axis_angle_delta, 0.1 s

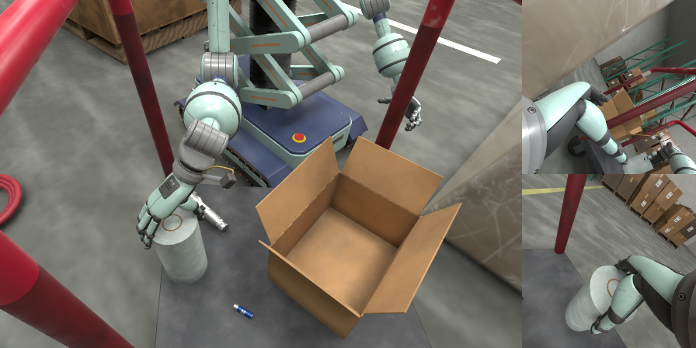R 392 -630 348, -1 1 -100, -14 -99 -1, 96, tips 16 -8 123, 22 114 119, 3 108 125, -13 103 121. L 466 106 338, -11 -98 17, -99 11 3, 96, tips 15 12 123, 21 -106 124, 4 -106 125, -13 -107 122. Camera 777 -740 935, -49 45 -75, 66 75 1

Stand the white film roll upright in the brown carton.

right position: 0.2 0.0 1.2; rotation: -0.81 -0.58 0.10 0.2; gripper: 8.9; thumb: -0.2 2.8 0.1; index: -0.1 -3.0 0.7; middle: 0.1 -2.3 0.1; ring: 0.1 -0.8 0.2
left position: 0.0 0.0 0.0; rotation: -0.28 -0.93 0.23 0.1
